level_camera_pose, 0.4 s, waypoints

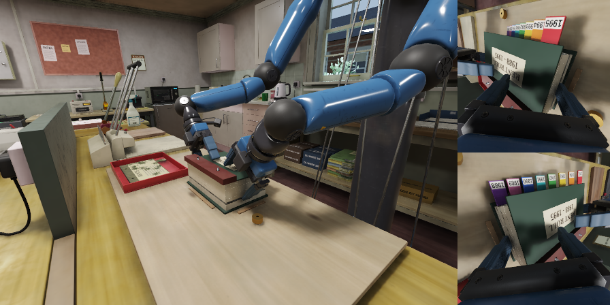R -71 234 636, 37 75 -55, 43 -66 -62, 94. L 17 232 509, -37 75 54, 42 66 -62, 94. Base. Camera 321, -1 30 95, 100 3 0
R482558409537575445543434438094 L504558377463575554542566438094 B500500500

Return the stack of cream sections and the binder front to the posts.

R481558411538573444542432440094 L506556374462574556542568439094
